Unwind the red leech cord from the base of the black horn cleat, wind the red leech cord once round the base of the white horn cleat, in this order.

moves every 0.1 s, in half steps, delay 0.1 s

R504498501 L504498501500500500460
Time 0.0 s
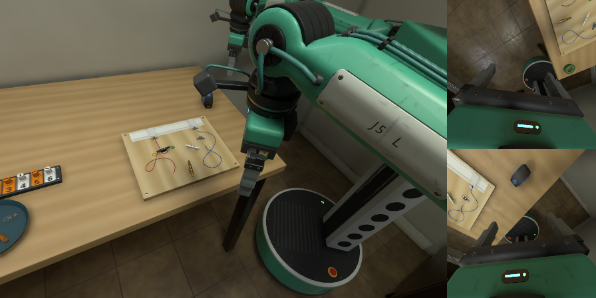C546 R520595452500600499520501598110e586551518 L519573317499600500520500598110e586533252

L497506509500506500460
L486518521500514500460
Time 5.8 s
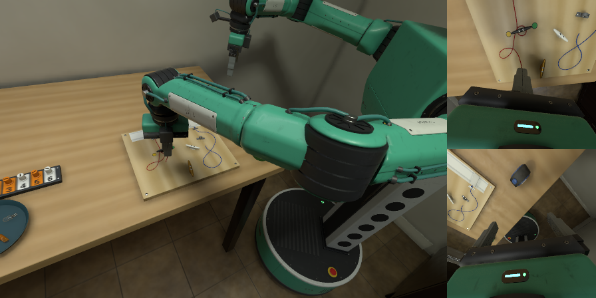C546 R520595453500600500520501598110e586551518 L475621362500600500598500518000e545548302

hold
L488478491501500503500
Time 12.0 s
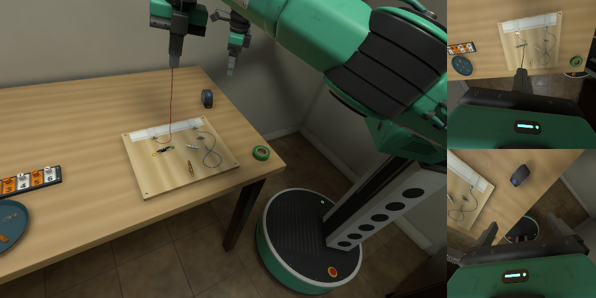C546 R520595453500600499520501598110e586551518 L481566379492600501598508518000e549522309

L573574469499492485500e504532448
L576574485499490491500e506528453
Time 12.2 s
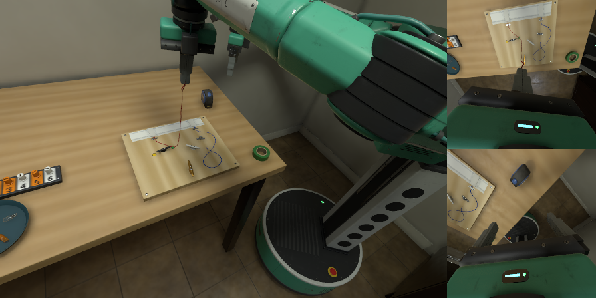C546 R520595452500600500520501598110e586551518 L488574375497600500598503521000e550525303

L576576502499488496500e504526465
L570576523499486497500e496526488
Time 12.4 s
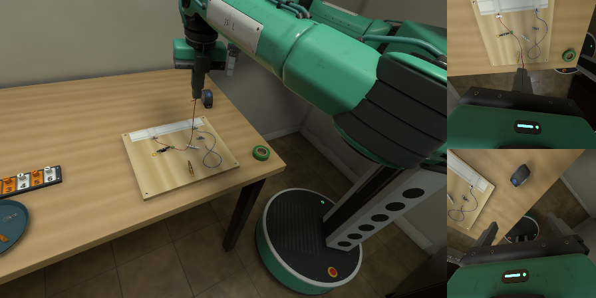C546 R520595452500600500520501598110e586551518 L496582375499600500597501525000e550527298

L557576542499486497500e488526510
L532576558501488498500e478528539
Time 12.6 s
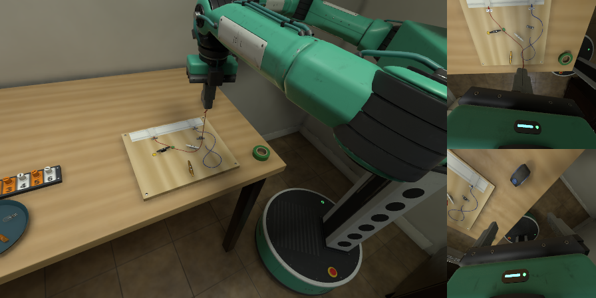C546 R520595452500600500520501598110e586551518 L502591379499600499595501530000e549530299

L505574568501488498500
L476578560501488498500
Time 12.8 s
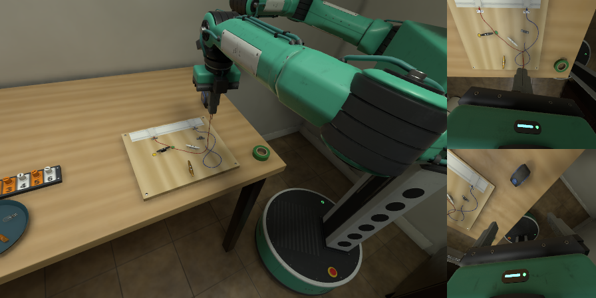C546 R520595452500600500520501598110e586551518 L503599386500600500594500534000e547533304

L453578547500488500500
L443580528499488502500e475552563
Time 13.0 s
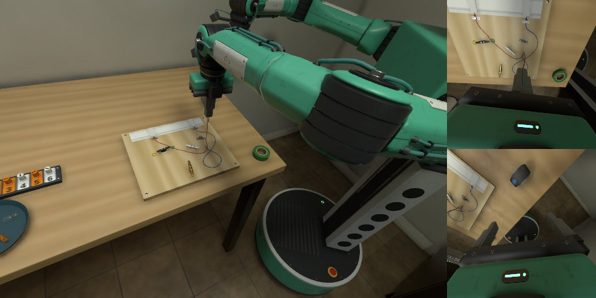C546 R520595453500600499520501598110e586551518 L498607392501600499592500539000e544538311

L439580516501488503500e480554556
L438580501502490501500e484554550
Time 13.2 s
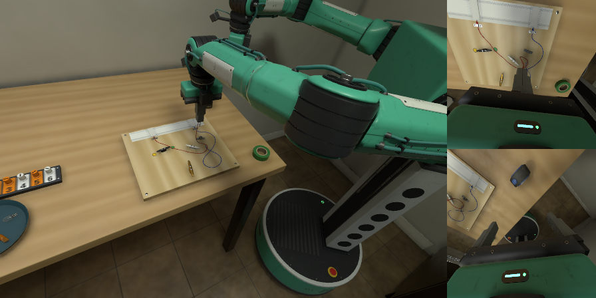C546 R520595453500600500520501598110e586551518 L492616394501600499590500543000e542543317

L441576487502490501500
L449562471501490503500
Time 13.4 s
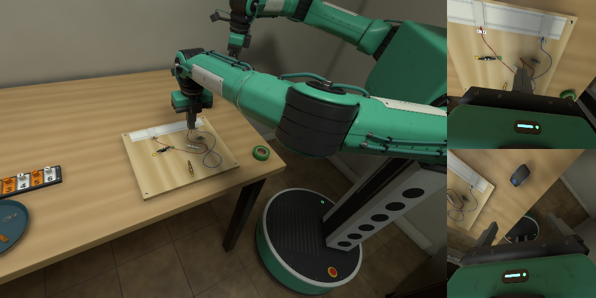C546 R520595453500600500520501598110e586551518 L485625393501600500589499546000e541549321

L461548454499488502500
L484528437499486502500
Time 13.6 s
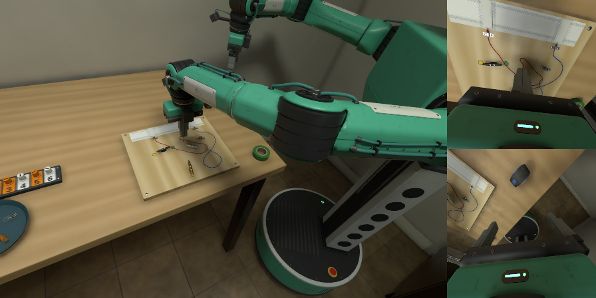C546 R520595453500600499520501598110e586551518 L480631389501600500587499550000e540553321

L512510430501486503500e511500440
L543496439501488503500e514482433
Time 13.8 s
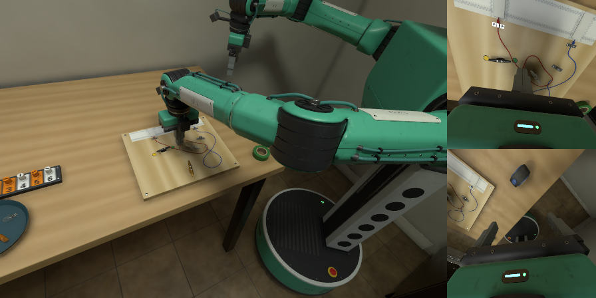C546 R520595453500600499520501598110e586551518 L481633382500600500584500555000e541553314

L564490453500488500500
L575494469500486500500
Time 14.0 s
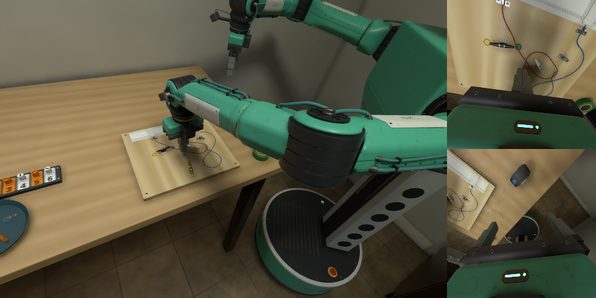C546 R520595452500600500520501598110e586551518 L487632376500600500581500558000e544550306

L580502480498486499500
L580506484498488499500e514494462
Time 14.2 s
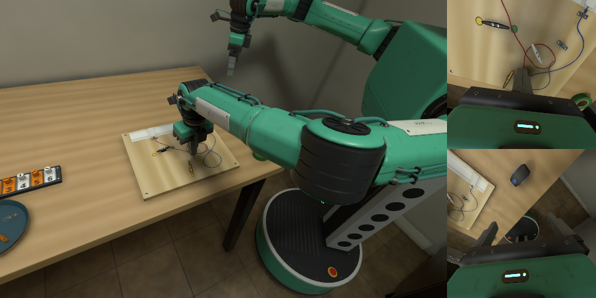C546 R520595453500600499520501598110e586551518 L496632374499600500578501563000e546549300

L581506487501488498500e515490463
L581502487501486498500
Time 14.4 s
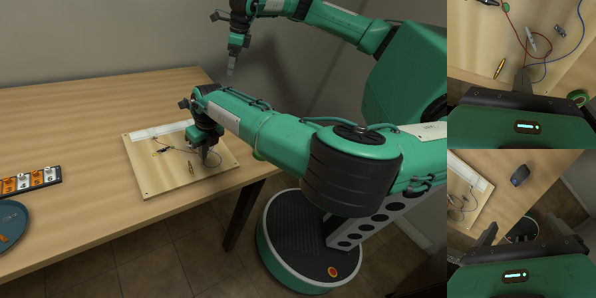C546 R520595453500600499520501598110e586551518 L504633372500600500575500566000e547547295

L582502485500486500500
L581504487500488500500
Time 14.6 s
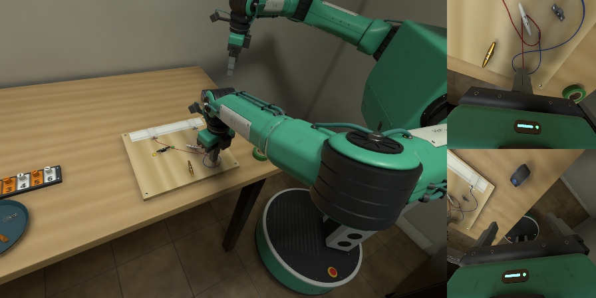C546 R520595452500600499520501598110e586551518 L513633371499600500571500570000e550547290

L579510488501490498500e513496475
L568512488499492497500e509502482
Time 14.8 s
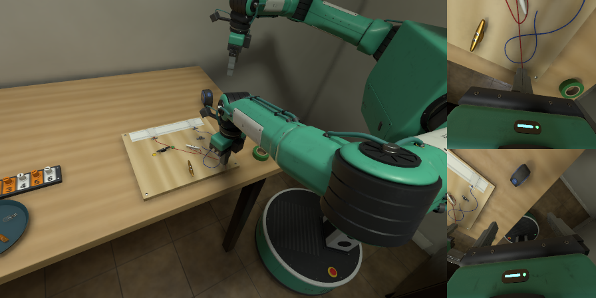C546 R520595452500600500520501598110e586551518 L521635369500600500569500573000e551546287

L557512491e507504488
L545512493500498500500
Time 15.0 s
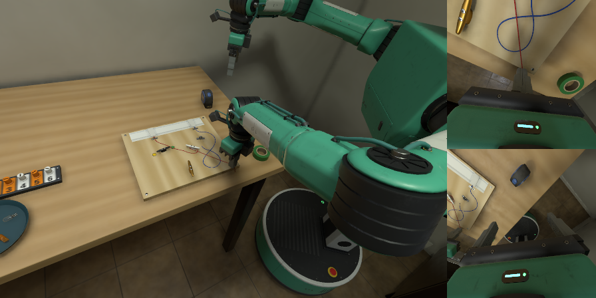C546 R520595453500600500520501598110e586551518 L527636368500600500567500574000e552546285

L532506494
L520500497
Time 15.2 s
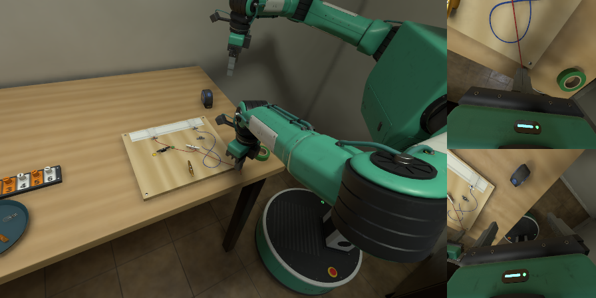C546 R520595453500600500520501598110e586551518 L531637367499600500567500574000e553547284

hold
hold
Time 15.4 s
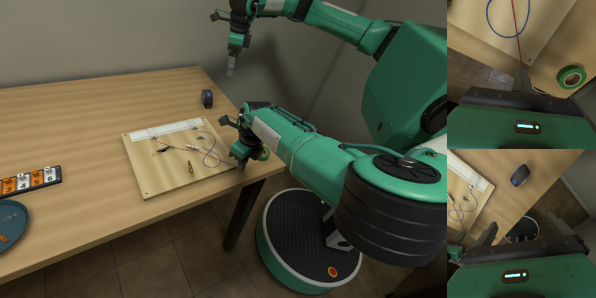C546 R520595452500600500520501598110e586551518 L532637367500600500567500574000e553547283

hold
hold
L502498501500500500520
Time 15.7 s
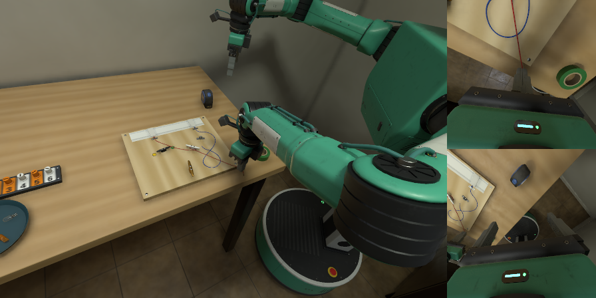C546 R520595453500600500520501598110e586551518 L532637367500600500567500574000e553547284

hold
hold
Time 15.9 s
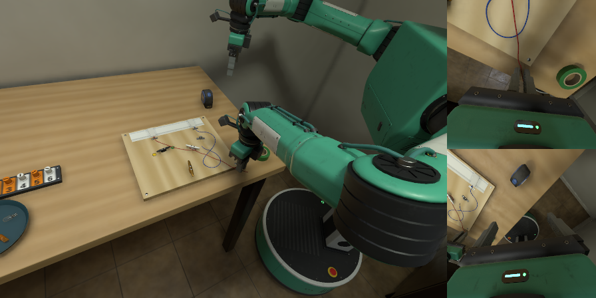C546 R520595452500600500520501598110e586551518 L532637367500600500567500574020e553547284

hold
L502496501500500500510
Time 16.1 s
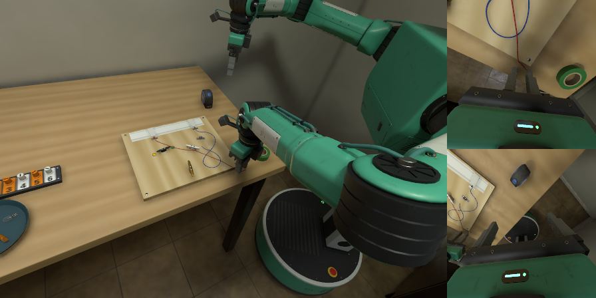C546 R520595452500600500520501598110e586551518 L532637367500600500567500574020e553547284

L502478501
L502454501500500500530
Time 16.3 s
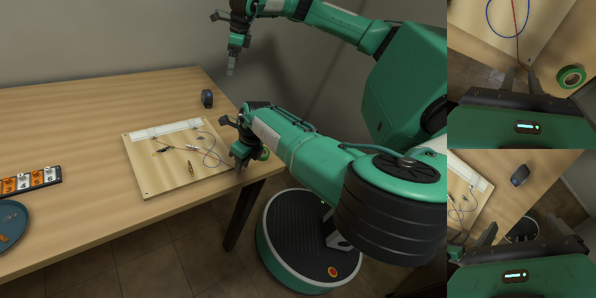C546 R520595453500600500520501598110e586551518 L531636367500600500567500574030e553546283

L502428501
L503412499e512460491
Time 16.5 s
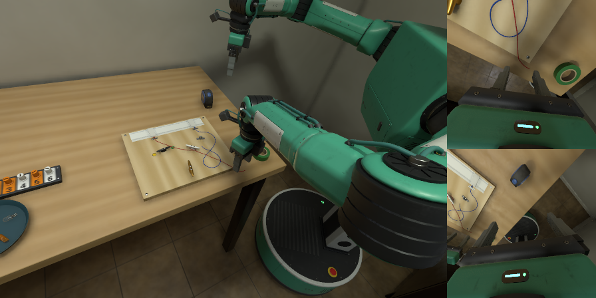C546 R520595453500600500520501598110e586551518 L531628367500600500567500574060e555543282

L502408501e513454494
L502412501
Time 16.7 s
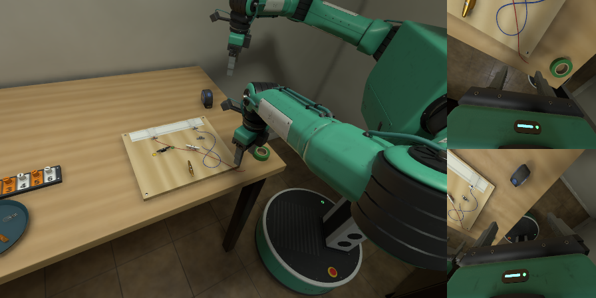C546 R520595452500600500520501598110e586551518 L532618367500600500567500574060e556538281

L500428500
L500448500
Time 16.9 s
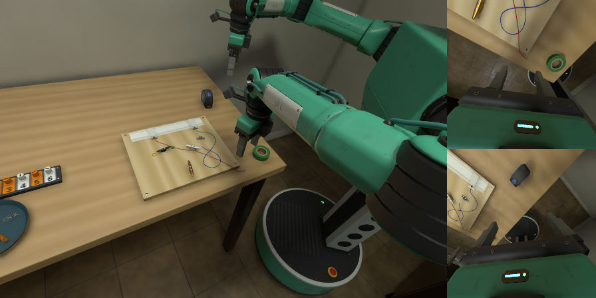C546 R520595453500600500520501598110e586551518 L532610367500600500567500574060e558535280

L502474501
hold
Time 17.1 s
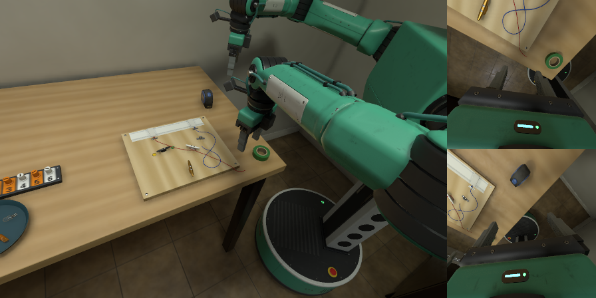C546 R520595452500600500520501598110e586551518 L532607367500600500567500574060e558534280

hold
hold
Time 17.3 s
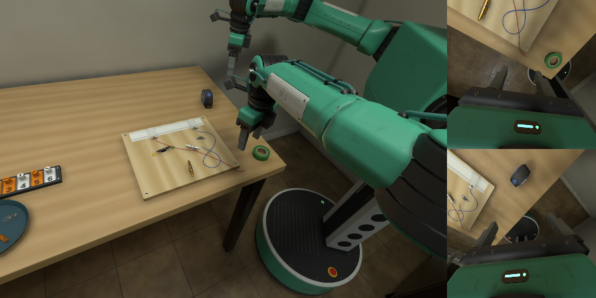C546 R520595453500600500520501598110e586551518 L532607367500600500567500574060e558534280

hold
hold
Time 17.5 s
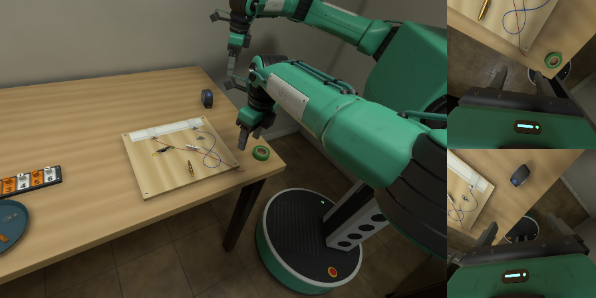C546 R520595452500600500520501598110e586551518 L532607367500600500567500574060e558534280

hold
hold
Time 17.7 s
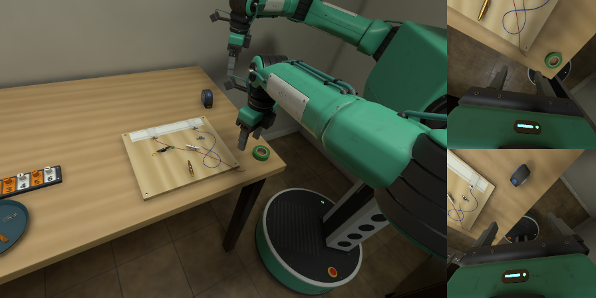C546 R520595452500600500520501598110e586551518 L532607367500600500567500574060e558534280

hold
hold
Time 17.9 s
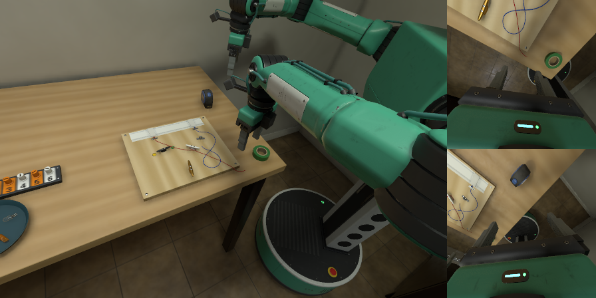C546 R520595452500600500520501598110e586551518 L532607367500600500567500574060e558534280

done
